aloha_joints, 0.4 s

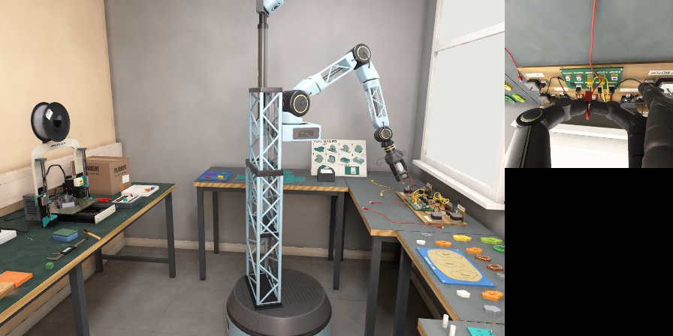R joints -18 55 -21 119 16 -13 -70, 701 -83 159, 38 -30 -88, 47 88 -9, 3, tips 0 -15 159, 30 94 176, 0 12 160, -30 94 176. Torso joints 739. Base. Camera -506 -1774 635, 19 96 -21, 98 -19 0
[-0.319, 0.961, -0.370, 2.071, 0.275, -0.220, -1.224, 0.02, 0.000, -0.015, 0.159, 0.030, 0.094, 0.176, 0.000, 0.012, 0.160, -0.030, 0.094, 0.176, 0.739, 0.000, 0.000, 0.000]

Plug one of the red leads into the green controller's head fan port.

[-0.116, 1.095, -0.335, 2.039, -0.152, -0.612, -1.021, 0.00, 0.000, 0.004, 0.146, 0.030, 0.095, 0.176, 0.000, -0.017, 0.140, -0.030, 0.094, 0.176, 0.739, 0.000, 0.000, 0.000]
